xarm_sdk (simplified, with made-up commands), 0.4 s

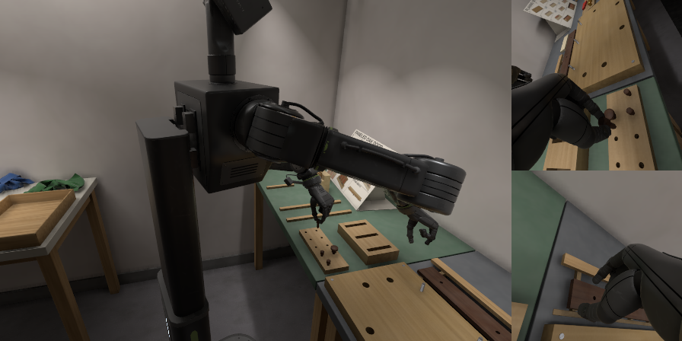R 570 -280 113, -9 -12 -99, 77 -63 1, 19, tips 13 17 105, 13 61 105, 5 37 62, -9 34 55, -18 33 50. L 354 -63 132, 1 0 -100, -17 98 0, 3, tips 13 -27 104, 14 -48 105, 5 -38 52, -8 -35 47, -18 -35 43. Base. Camera -198 -632 640, 44 81 -39, 88 -48 0
right.set_servo_cartesian([569.9, -280.5, 113.0, 179.7, 8.3, 50.6])
right.set_gripper_position(205)
right.move_thumb(13.1, 17.0, 104.8)
right.move_index(12.9, 61.1, 105.3)
right.move_middle(5.4, 36.9, 61.9)
right.move_ring(-8.6, 33.9, 55.4)
right.move_little(-18.3, 33.0, 50.2)
left.set_servo_cartesian([353.6, -63.0, 132.2, -179.9, 0.5, -170.0])
left.set_gripper_position(33)
left.move_thumb(12.6, -27.4, 103.9)
left.move_index(13.7, -48.1, 104.9)
left.move_middle(5.4, -38.2, 52.3)
left.move_ring(-8.5, -35.2, 47.1)
left.move_little(-18.3, -35.1, 42.5)
base.move(0.0, 0.0, 0.0)

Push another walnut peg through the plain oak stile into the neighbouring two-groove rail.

right.set_servo_cartesian([570.8, -277.9, 113.3, 179.6, 8.5, 50.6])
right.move_thumb(13.2, 16.7, 104.8)
right.move_index(12.8, 61.5, 105.1)
right.move_middle(5.4, 37.1, 61.7)
right.move_ring(-8.6, 34.0, 54.9)
right.move_little(-18.2, 33.0, 50.3)
left.set_servo_cartesian([354.5, -60.5, 131.9, -179.8, 0.4, -170.0])
left.set_gripper_position(0)
left.move_thumb(14.4, -37.6, 100.2)
left.move_index(15.3, -37.8, 101.2)
left.move_middle(5.3, -38.2, 52.1)
left.move_ring(-8.6, -35.4, 47.1)
left.move_little(-18.0, -35.1, 42.4)
base.move(16.1, 64.0, 0.1)
